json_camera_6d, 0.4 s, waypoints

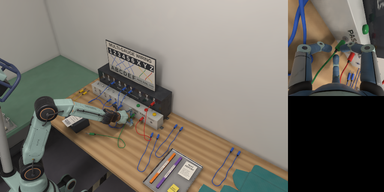R -92 146 1598, 51 10 85, 86 -11 -50, 23, tips 0 -20 132, 17 10 132, -17 10 132. Base. Camera 1186, -3 -76 -65
{"arm": {"position": [-0.092, 0.146, 1.598], "rotation": [-0.046, -0.989, 0.141, 0.858, -0.111, -0.501], "gripper": 0.023, "thumb": [0.000, -0.020, 0.132], "index": [0.017, 0.010, 0.132], "middle": [-0.017, 0.010, 0.132]}, "base": [0.000, 0.000, 0.000]}

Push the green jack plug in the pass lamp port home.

{"arm": {"position": [-0.092, 0.147, 1.597], "rotation": [-0.045, -0.989, 0.142, 0.859, -0.111, -0.500], "gripper": 0.014, "thumb": [0.000, -0.015, 0.132], "index": [0.013, 0.008, 0.132], "middle": [-0.013, 0.008, 0.132]}, "base": [0.000, 0.000, 0.000]}
